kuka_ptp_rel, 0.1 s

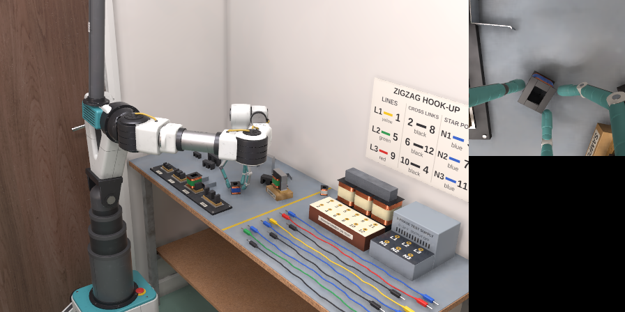R joints 95 54 -93 109 -92 86 -97, 482 -190 832, 0 0 -100, 89 -46 0, 45, tips 0 -41 200, 20 12 200, -20 12 200. Torso joints 270. Base. Camera -622 -1761 1837, 51 75 -42, 82 -57 0

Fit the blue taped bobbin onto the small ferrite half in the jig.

GRIP(23.7)
SET_thumb({thumb_x 0.0, thumb_y 2.2, thumb_z 0.0})
SET_index({index_x -1.3, index_y -0.7, index_z 0.0})
SET_middle({middle_x 1.9, middle_y -1.5, middle_z -0.6})
